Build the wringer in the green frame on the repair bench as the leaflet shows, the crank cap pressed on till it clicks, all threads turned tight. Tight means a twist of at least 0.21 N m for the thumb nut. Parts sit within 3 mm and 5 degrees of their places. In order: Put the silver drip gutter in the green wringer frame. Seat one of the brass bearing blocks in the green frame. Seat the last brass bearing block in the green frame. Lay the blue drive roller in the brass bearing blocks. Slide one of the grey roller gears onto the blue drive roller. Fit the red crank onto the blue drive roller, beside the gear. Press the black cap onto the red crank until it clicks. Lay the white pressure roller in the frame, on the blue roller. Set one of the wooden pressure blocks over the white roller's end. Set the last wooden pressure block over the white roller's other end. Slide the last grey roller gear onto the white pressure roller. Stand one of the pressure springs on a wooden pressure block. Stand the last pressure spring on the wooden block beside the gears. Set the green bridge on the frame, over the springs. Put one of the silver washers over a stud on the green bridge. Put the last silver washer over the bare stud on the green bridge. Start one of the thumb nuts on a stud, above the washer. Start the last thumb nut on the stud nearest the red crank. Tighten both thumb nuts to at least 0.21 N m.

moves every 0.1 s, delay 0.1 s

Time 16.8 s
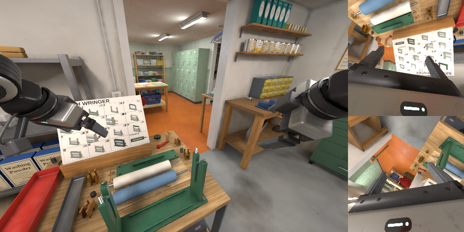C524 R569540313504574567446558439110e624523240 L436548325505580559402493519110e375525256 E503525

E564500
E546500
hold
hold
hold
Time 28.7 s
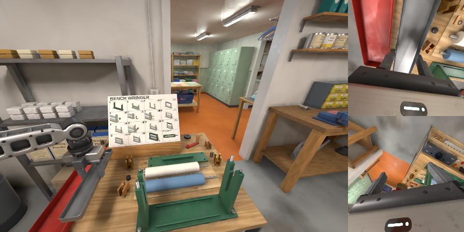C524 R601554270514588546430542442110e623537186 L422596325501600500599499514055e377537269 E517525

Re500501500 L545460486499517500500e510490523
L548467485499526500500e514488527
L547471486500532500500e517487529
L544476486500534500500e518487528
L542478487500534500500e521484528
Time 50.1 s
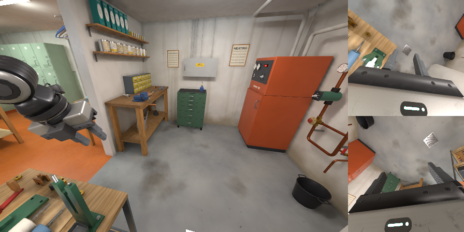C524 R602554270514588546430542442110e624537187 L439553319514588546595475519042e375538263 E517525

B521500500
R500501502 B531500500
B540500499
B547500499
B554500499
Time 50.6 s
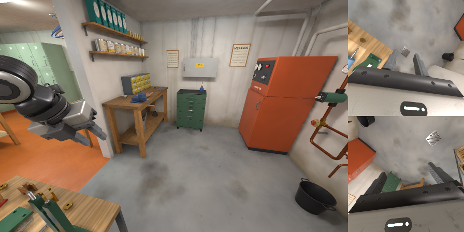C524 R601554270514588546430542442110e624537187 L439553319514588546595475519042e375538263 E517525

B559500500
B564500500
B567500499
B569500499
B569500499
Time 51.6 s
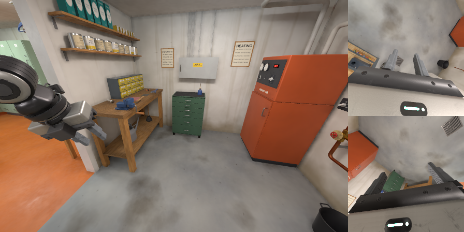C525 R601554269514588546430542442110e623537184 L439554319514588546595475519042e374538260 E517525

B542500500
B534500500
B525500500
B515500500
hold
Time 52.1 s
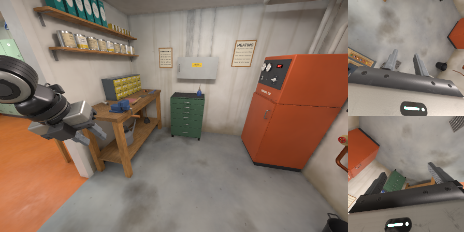C525 R601554269514588546430542442110e623537186 L439554319514588546595475519042e374537262 E517525

B502500503
B505500509
B510500517
B514500524
R500500501 B518500530
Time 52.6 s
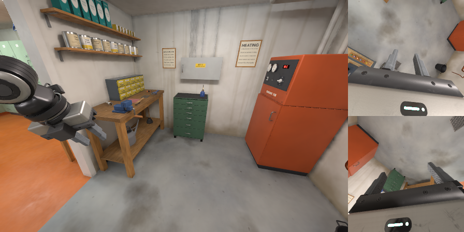C525 R601554269514588546430542442110e623537187 L439553319514588546595475519042e375538263 E517525

B521501535
B525501541
L499500500 B528501547
R500500501 L499500500 B531501553
R500500501 B533502558
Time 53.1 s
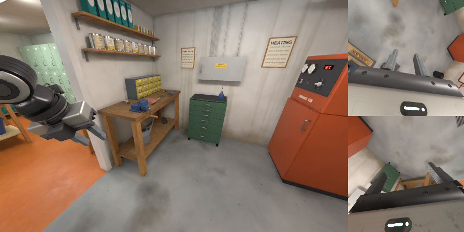C524 R601554270514588546430542442110e623537187 L439553319514588546595475519042e374538263 E517525

R499500501 B536502562
B539502567
B541503571
B543503574
B545503577
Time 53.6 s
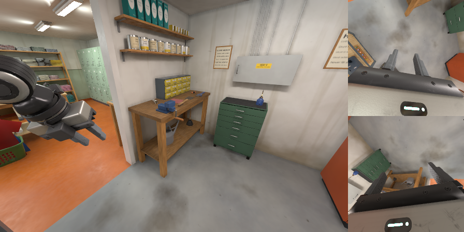C524 R601554270514588546430542442110e624537187 L439553319514588546595475519042e374538263 E517525

B546503580
R500500501 B547504583
L499500500 B549504584
B550504585
B550504585
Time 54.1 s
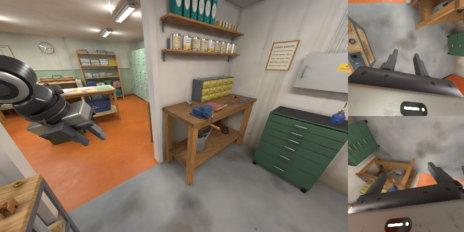C524 R601554270514588546430542442110e624537187 L438553319514588546595475519042e374538262 E517525

B549504586
B549504586
B549504585
B548504583
B547503581
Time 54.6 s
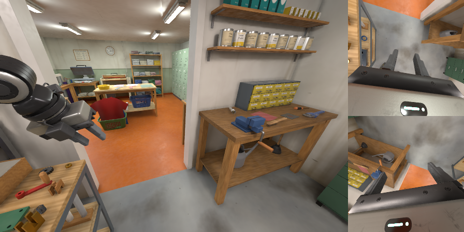C525 R601554270514588546430542442110e623537187 L438553319514588546595475519042e374538262 E517525

B545503578
B544503575
B542503572
B540503569
B537502565
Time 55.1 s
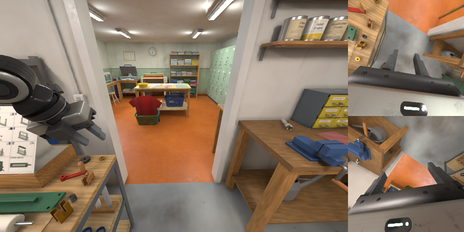C525 R601554270514588546430542442110e622537182 L438553319514588546595475519042e375538263 E517525

R500500499 B534502560
B531502555
B529501549
B526501544
R500500499 L501500500 B522501538
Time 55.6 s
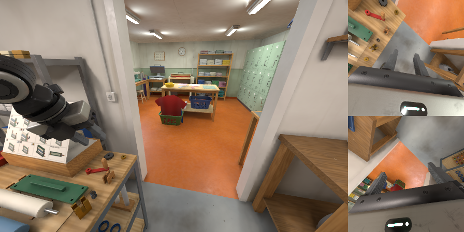C525 R601554270514588546430542442110e624537187 L438553319514588546595475519042e375538262 E517525

B518500532
B515500526
B511500519
B507500513
R500499499 L500500500 B504500506
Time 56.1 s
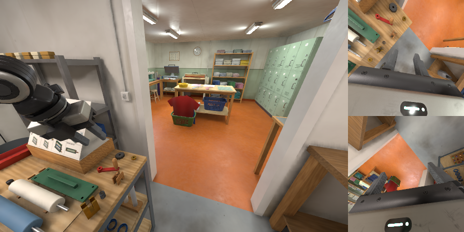C525 R601554270514588546430542442110e624537187 L439553319514588546595475519042e375538262 E517525

B507500502
R501500499 L501500500 B518500500
B534500500
B547500499
B554500500
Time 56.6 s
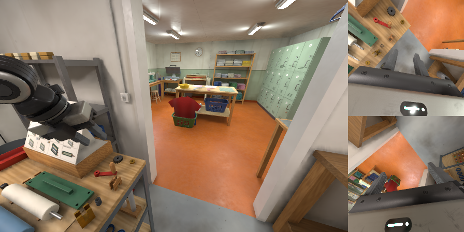C524 R602554269514588546430542442110e624537187 L439553319514588546595475519042e375538263 E517525

B553500500
B545500500
B532500500
B516500500
B504500503
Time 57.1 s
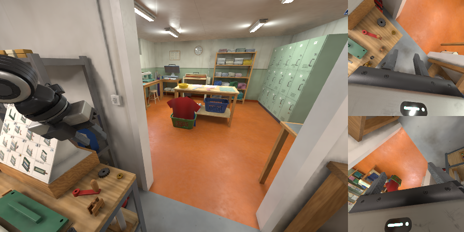C525 R601554269514588546430542442110e623537186 L439554319514588545595475519042e374537262 E517525

B498500510
B498500519
B500500528
R499500502 B501500537
L499500500 B501500545
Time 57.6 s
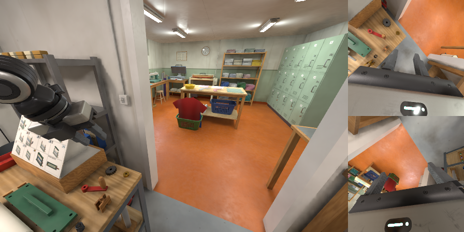C525 R601554270514588546430542442110e623537187 L439553319514588546595475519042e375537263 E517525

B500500553
B500500560
B500500565
B500500570
L499500500 B500500575
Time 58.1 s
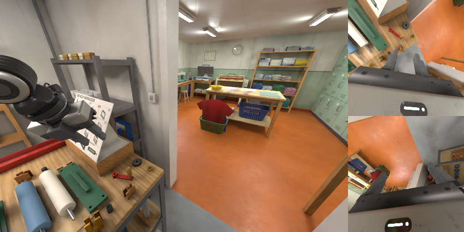C525 R601554270514588546430542442110e624537187 L439553319514588546595475519042e375538263 E517525

L499500499 B500500579
B500500581
R500500501 B500500582
B500500582
B500500582
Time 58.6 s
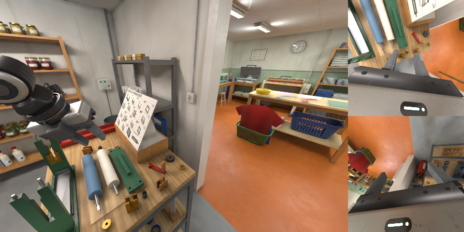C525 R601554270514588546430542442110e624537187 L438553319514588546595475519042e374538262 E517525

B500500580
B500500577
B500500573
R500500499 B500500568
B500500563
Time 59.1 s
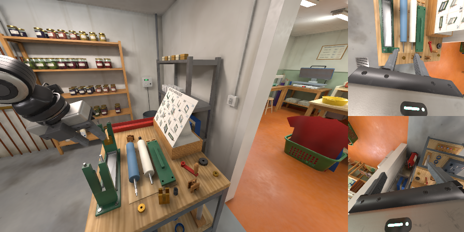C525 R601554270514588546430542442110e624537187 L438553319514588546595475518042e375538262 E517525

B500500556
B500500549
L501500501 B500500541
B500500533
B500500524
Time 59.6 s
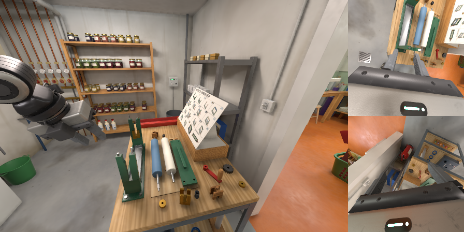C525 R601554270514588546430542442110e624537187 L439553319514588546595475519042e375538263 E517525

R501500499 B500500515
L501500500 B501500506
B508500501
B518500500
B523500500
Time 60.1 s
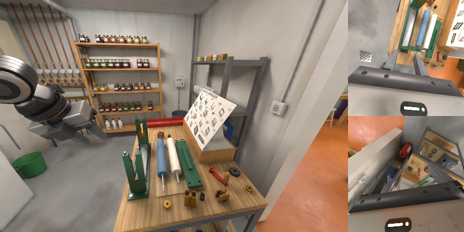C524 R602554270514587546430542442110e624537187 L439553319514588546595475518042e375538264 E517525

B516500500
hold
hold
hold
hold
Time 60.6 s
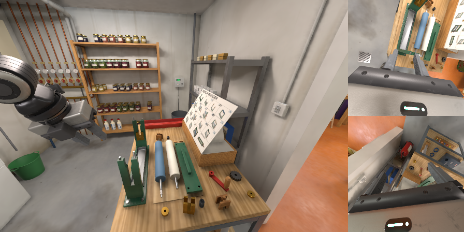C524 R601554270514588546430542442110e624537187 L439553319514588546595475519042e375538263 E517525

hold
hold
R489510508500506506500
R478521518500513514460
R467530525499521522460
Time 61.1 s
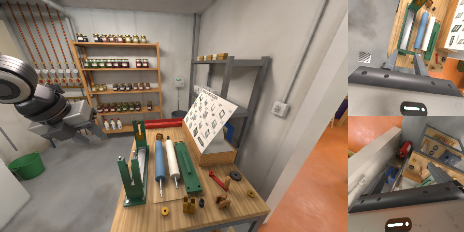C524 R597558273510589545421535449109e624535190 L439553319514588546595475519042e375537263 E517525

R459534527498528528460
R454535524495533531470
R454534521493534532500
R456532520490534531500
R458531520488535531500e498494537
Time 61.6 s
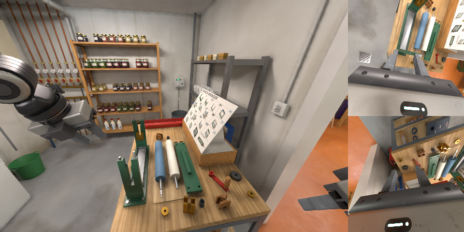C524 R574576286484592537402482503048e626530208 L439553319514588546595475519042e375537263 E517525

R460530520486535530500
R462528521483534529500
R461529521480534528500
R461529521478534527500
R460530521476533526500
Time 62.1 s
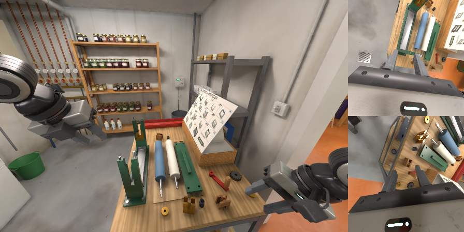C525 R553592297457587525444452568048e623531229 L439553319514588546595475519042e375537263 E517525

R460531522474531524500e486516540
R457533522472530523500e480520543
R456534522472528521500
R460532518475523517500
R467527513480517512500
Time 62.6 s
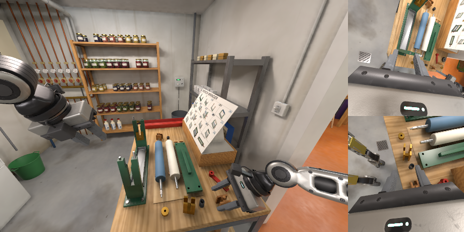C525 R533608307436576514499481598048e615541247 L439553319514588546595475519042e375537263 E517525

R477520507487511508500
R486512504492507505500
R494506501
hold
R500500500
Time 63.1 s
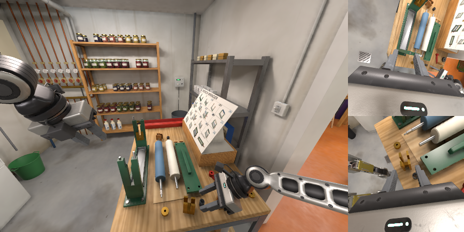C524 R524616310430571511515500599048e608550255 L439553319514588546595475519042e375537263 E517525

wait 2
R491508501
R483516501500501500500
R481519501
R483517503
R487514502
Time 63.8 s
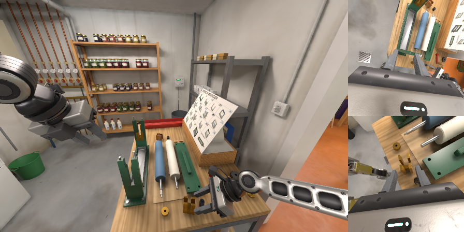C525 R517622311430571511516500599048e603554260 L439553319514588546595475519042e375537263 E517525

R491509501e492502507
hold
hold
R500500500
R500500500500500500460
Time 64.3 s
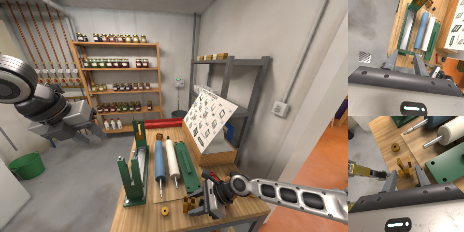C524 R514625311430571511516500599048e601554262 L439553319514588546595475519042e375537263 E517525

R500500500500500500460
R500500500500500500460
R500500500500500500490
R500500500500500500490
R500500500500500500490
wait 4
R500490500
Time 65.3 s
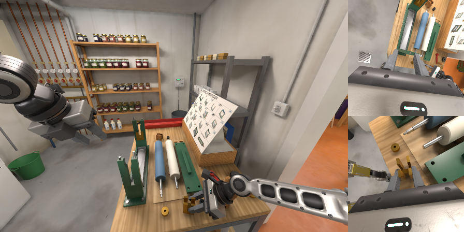C524 R514625311430571511516500599030e601555262 L439553319514588546595475519042e375537263 E517525

R500479500
R500465501
R500458500
R500459500
R500466500
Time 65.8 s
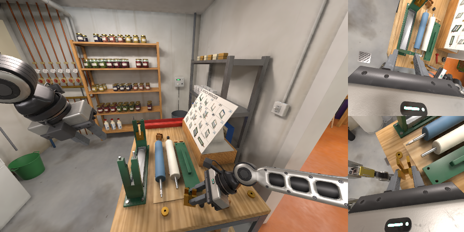C524 R514608311430571512516500599030e604544261 L439553319514588546595475519042e375537263 E517525

R500476500
R500485500e501488500
R499492499e499493501
hold
hold
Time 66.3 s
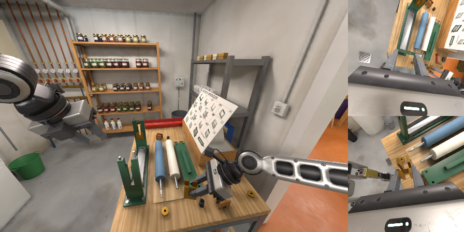C524 R514601311430571511516500599030e605540260 L439554319514588546595475519042e375538263 E517525

hold
B500500501
B500500511
B500500528
B500500545
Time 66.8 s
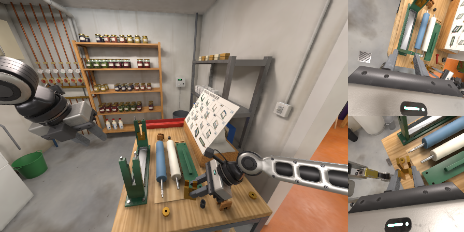C525 R514602311430571511516500599030e604540260 L439554319514588546595475519042e374538263 E517525

R499499500 L498500499 B500500554
B500500554
B500500545
B500500529
hold
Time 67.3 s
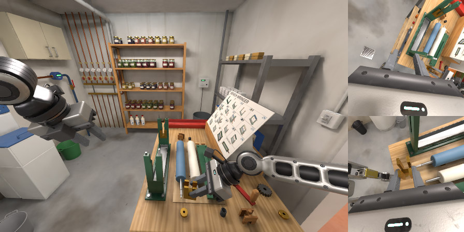C525 R514602311430571511516500599030e605540261 L439554319514588546595475518042e375538262 E517525

L502500501
hold
hold
R500500500
hold
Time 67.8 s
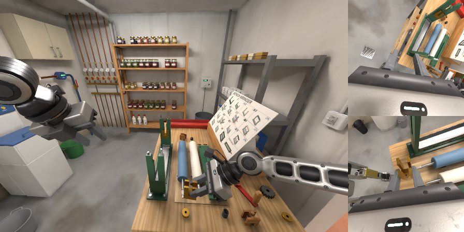C525 R514602311430571511516500599030e605540260 L439554319514588546595475519042e375538263 E517525

hold
hold
R500483500
R500465500500499500500
R497449502500498500500
R491443504500497500500
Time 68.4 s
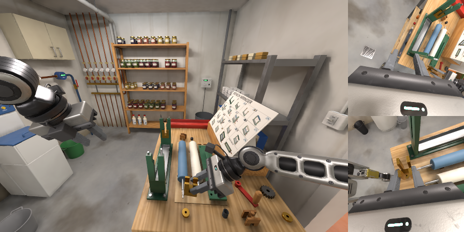C525 R514592311430571511515500599030e605534260 L439554319514588546595475519042e375538263 E517525

R480442510500497500500e486472510
R470447515500497501500e475474518
R463453520500497501500
R458458523
R455462524501498500500
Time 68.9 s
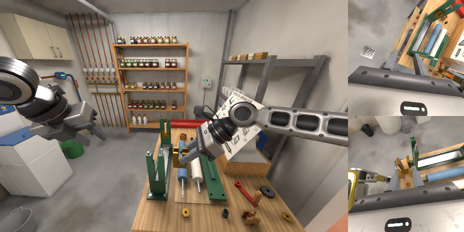C525 R500564319430571506510501600030e591522269 L439554319514588546595475519042e375538263 E517525

R455468524501498500500
R464490520501498501500
R476512514
R489525507500499501500e489512506
R497526502
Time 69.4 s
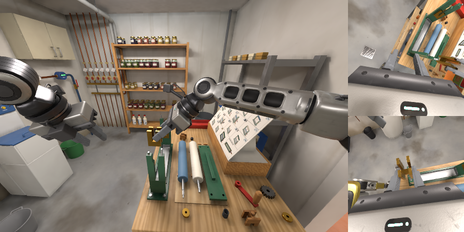C525 R482558329429571504506500600030e573523278 L439554319514588546595475519042e375538263 E517525

R501522500
R501517499
R501509499
hold
hold
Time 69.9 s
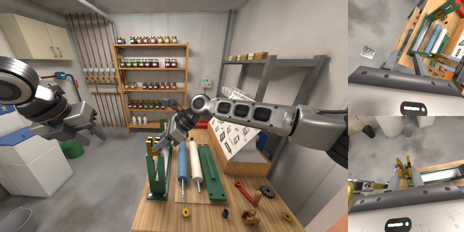C525 R481568329429571504506500600030e574526278 L439554319514588546595475519042e375538263 E517525

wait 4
R501503500
R501507500501500500500
R501508500
R500506500
R500503500
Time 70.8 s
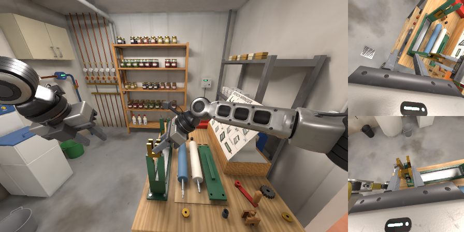C525 R482570329429571505506499600030e574528278 L439554319514588546595475519042e375538263 E517525

hold
hold
R500509500
R500519500
R500520500
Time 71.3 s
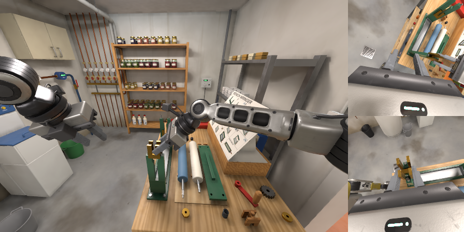C524 R482574329429571505506499600030e574530279 L439554319514588546595475519042e375538263 E517525

R500516500
R500522500
R500531500e497515502
R500538500e497519501
R500538500e495522502
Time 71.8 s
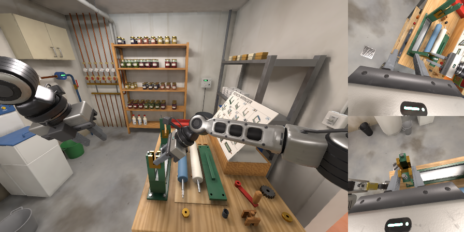C525 R482587329429571504506499600030e573538279 L439554319514588546595475519042e375538263 E517525

R500534500e495521501
R500528500e495517501
R500520500
R500511500
R500504500
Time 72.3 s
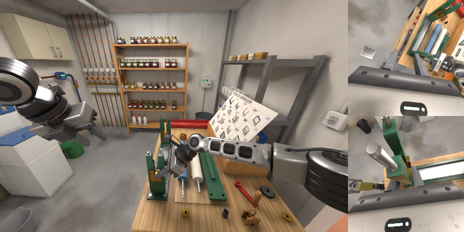C525 R482603329429571504506500600030e572546279 L439554319514588546595475519042e375538263 E517525

hold
hold
R500501500500500500512
hold
hold
hold
